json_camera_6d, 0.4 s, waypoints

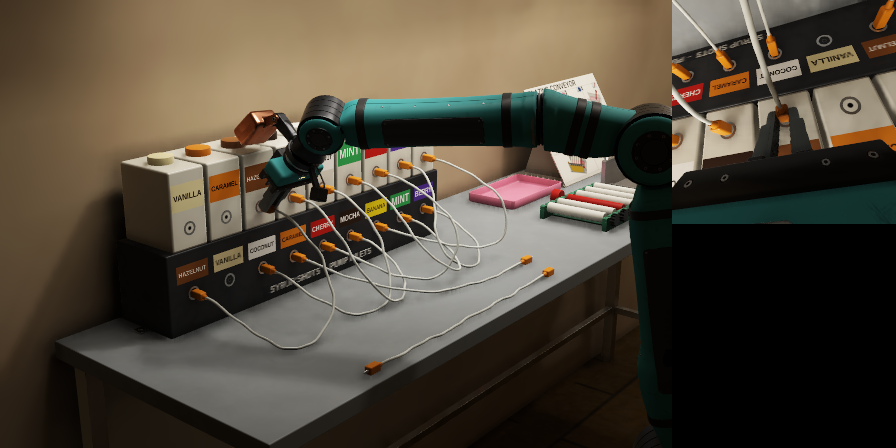R -127 -40 1775, -48 60 64, -67 23 -71, 14. Camera 700, -2 -95 -30
{"arm": {"position": [-0.127, -0.040, 1.775], "rotation": [0.572, 0.767, -0.290, -0.667, 0.229, -0.709], "gripper": 0.014}}

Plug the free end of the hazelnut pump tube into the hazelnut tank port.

{"arm": {"position": [-0.139, -0.043, 1.784], "rotation": [0.570, 0.770, -0.286, -0.666, 0.230, -0.709], "gripper": 0.000}}
